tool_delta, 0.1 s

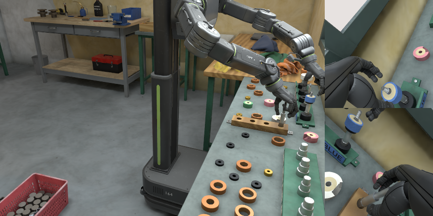R 477 480 945, 0 100 0, 92 0 -39, 29, tips 13 19 105, 20 60 105, 5 60 105, -8 34 56, -18 33 50. L 623 421 1038, -2 100 -1, -60 0 80, 48, tips 13 -9 105, 20 -70 105, 5 -69 105, -8 -35 50, -19 -34 45. Base. Camera 563, 0 43 90, 100 0 0

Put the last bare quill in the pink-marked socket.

R500501502500500500499t500499500i500500500m500500500r500500500l500500500 L500500481500500500501t500501500i500500500m500499500r500500503l501501504 B500500500
